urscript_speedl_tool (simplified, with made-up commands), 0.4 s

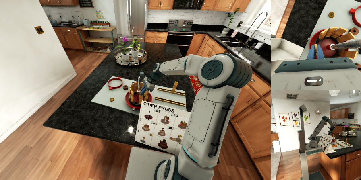R 46 522 509, -50 86 -10, -19 0 98, 8. Base. Head 11 44. Camera 714, 0 70 72, 100 0 0

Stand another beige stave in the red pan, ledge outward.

speedl(in_tool([-0.012, 0.000, 0.021, 0.00, 0.00, 0.00]), a=5)
rq_move(255)
set_base([0.000, 0.000, 0.000])
set_head([0.00, 0.00])
